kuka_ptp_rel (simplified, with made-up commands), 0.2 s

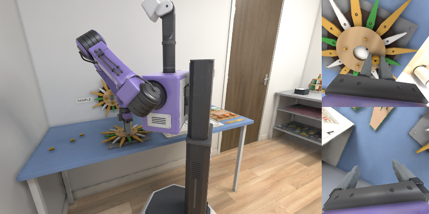R joints 105 82 69 126 -62 -100 77, 400 -319 77, 0 0 -100, 4 100 0, 94. L joints 136 0 47 125 -46 -44 153, 315 11 50, 0 0 -100, -80 60 0, 23. Torso joints 628. Base. Camera -176 722 455, 34 -89 -29, -94 -35 -2

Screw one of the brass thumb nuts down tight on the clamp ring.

R: PTP_REL {A1 -0.02, A2 -0.11, A3 -0.01, A4 -0.12, A5 0.02, A6 0.03, A7 -0.03}
L: PTP_REL {A1 -2.06, A2 1.59, A3 0.93, A4 -0.10, A5 -2.66, A6 -2.23, A7 -8.31}
L: GRIP(16.8)
